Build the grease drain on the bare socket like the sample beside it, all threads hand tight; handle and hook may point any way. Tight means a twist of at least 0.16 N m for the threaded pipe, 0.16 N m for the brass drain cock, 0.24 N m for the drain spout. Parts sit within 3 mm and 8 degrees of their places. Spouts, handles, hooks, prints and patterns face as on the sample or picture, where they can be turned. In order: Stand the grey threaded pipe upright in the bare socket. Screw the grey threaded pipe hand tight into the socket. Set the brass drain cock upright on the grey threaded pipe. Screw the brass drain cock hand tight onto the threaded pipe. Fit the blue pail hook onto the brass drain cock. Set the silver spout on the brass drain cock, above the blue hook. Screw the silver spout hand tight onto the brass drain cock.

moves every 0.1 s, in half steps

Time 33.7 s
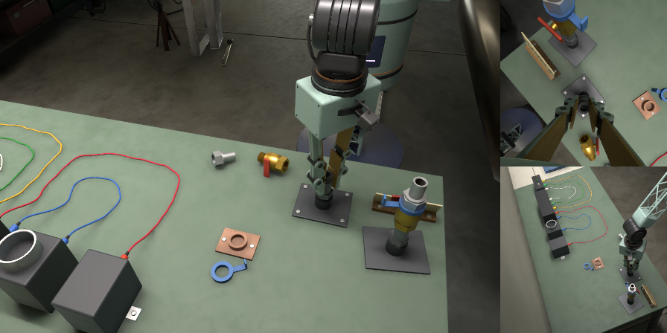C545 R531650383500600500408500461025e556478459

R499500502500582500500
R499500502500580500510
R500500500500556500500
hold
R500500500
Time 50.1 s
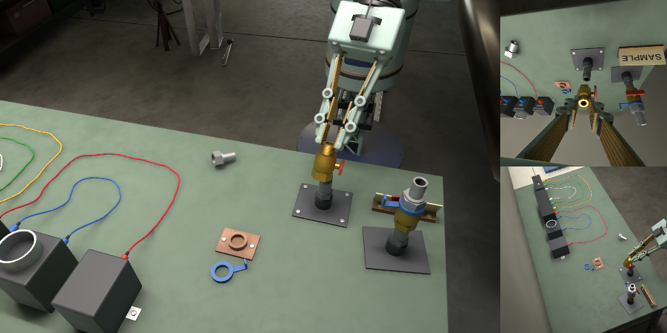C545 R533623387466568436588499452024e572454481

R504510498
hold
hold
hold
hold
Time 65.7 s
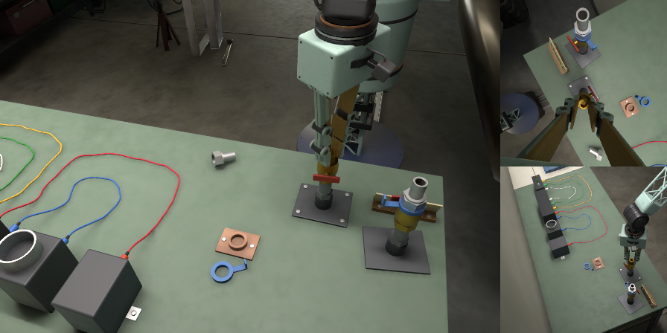C545 R531629383500600500417500444024e560467469

R500500500500584500500
R500500500500584500500
R500500500500584500500
R500500500500574500510
R500500500500544500500
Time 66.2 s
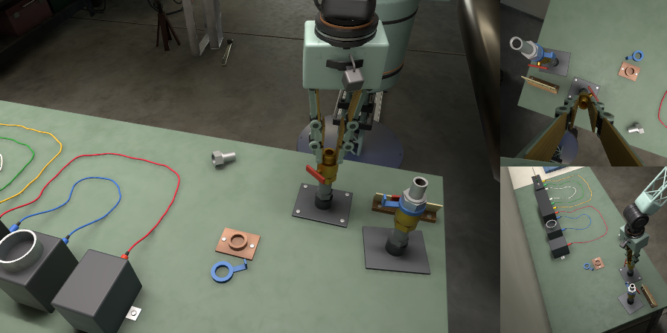C545 R531629383500600500401500513031e560467468

hold
hold
hold
hold
R500500500500466500500
R500500500500432500500
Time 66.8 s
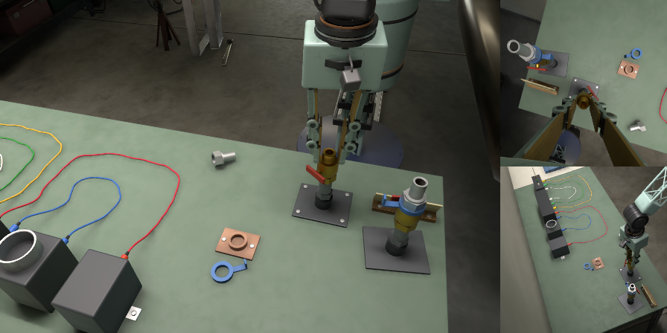C545 R531629383500600500400500506035e559467468

R500500500500418500500
R500500500500418500500
R500500500500418500500
R500500500500418500500
R500500500500418500500
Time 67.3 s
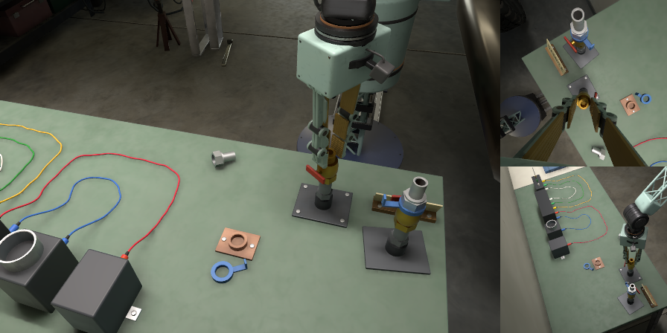C545 R531629383500600500423500436035e559467469

R500500500500418500500
R500500500500416500500
R500500500500418500500
R500500500500418500500
R500500500500418500500
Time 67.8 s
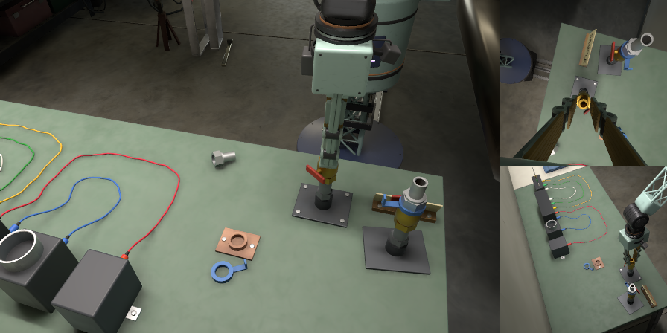C545 R531629383500600500489500401035e559467469

R500500500500418500500
R500500500500418500500
R500500500500418500500
R500500500500418500500
R500500500502418501500
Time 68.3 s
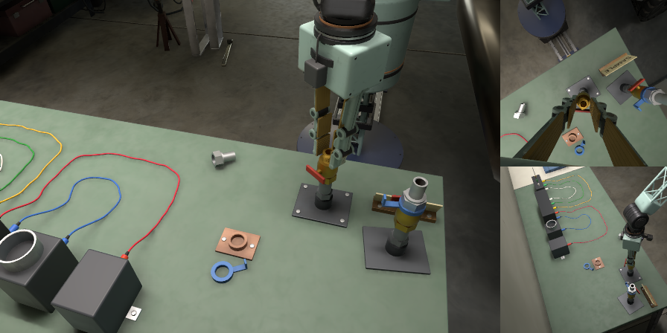C545 R531629383500600500561500421035e559467469

R500500500502418501500
R500502500500418500500
R499500502500418500500
R500500500500418500500
R500500500500418500500
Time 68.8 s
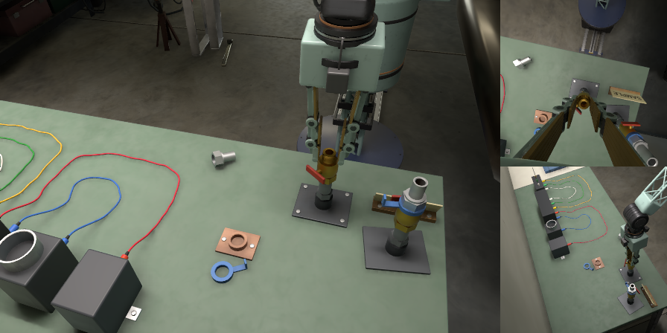C545 R531629383500600500599500485035e559467469

R500500500500418500500
R500500500500418500500
R500500500500418500500
R500500500500418500500
R500500500500418500500
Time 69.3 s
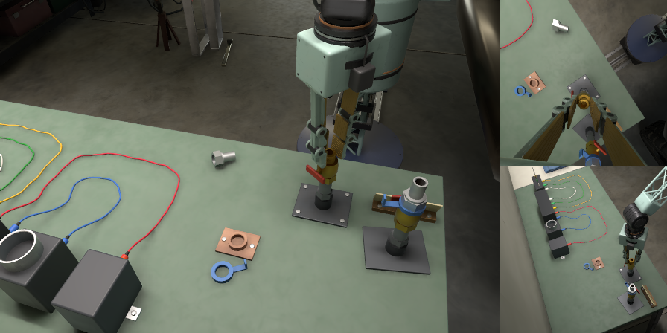C545 R531629383500600500582500557035e559467469

R500500500500418500500
R500500500500418500500
R500500500500418500500
R500500500500418500500
R500500500500418500500
